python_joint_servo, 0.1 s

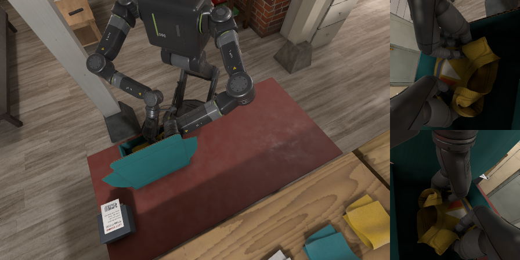R joints 67 9 -96 92 26 -76 91, 466 73 43, 4 5 -100, 100 6 5, 1, tips 9 40 124, 17 55 125, 4 57 127, -12 44 119, -27 50 109. L joints 82 37 -107 84 77 -39 -28, 546 167 42, 26 31 -91, -27 93 24, 1, tips 17 -44 124, 21 -60 125, 4 -58 126, -12 -53 121, -28 -55 110. Torso joints 339. Base. Camera 773 465 932, -42 -23 -88, -40 92 -5
right.servo_j([1.170, 0.158, -1.677, 1.601, 0.448, -1.332, 1.593])
right.gripper.move(0.001)
right.move_thumb(0.009, 0.040, 0.124)
right.move_index(0.017, 0.055, 0.125)
right.move_middle(0.004, 0.057, 0.127)
right.move_ring(-0.012, 0.044, 0.119)
right.move_little(-0.027, 0.050, 0.109)
left.servo_j([1.429, 0.642, -1.870, 1.469, 1.347, -0.673, -0.491])
left.gripper.move(0.001)
left.move_thumb(0.017, -0.044, 0.124)
left.move_index(0.021, -0.060, 0.125)
left.move_middle(0.004, -0.058, 0.126)
left.move_ring(-0.012, -0.053, 0.121)
left.move_little(-0.028, -0.055, 0.110)
torso.move(0.339)
base.move(0.000, 0.000, 0.000)

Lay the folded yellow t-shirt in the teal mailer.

right.servo_j([1.160, 0.154, -1.681, 1.595, 0.438, -1.329, 1.599])
right.gripper.move(0.000)
right.move_thumb(0.020, 0.075, 0.105)
right.move_index(0.020, 0.036, 0.117)
right.move_middle(0.005, 0.044, 0.120)
right.move_ring(-0.011, 0.044, 0.119)
left.servo_j([1.421, 0.644, -1.872, 1.468, 1.339, -0.667, -0.490])
left.gripper.move(0.000)
left.move_thumb(0.020, -0.076, 0.106)
left.move_index(0.020, -0.041, 0.117)
left.move_middle(0.004, -0.048, 0.120)
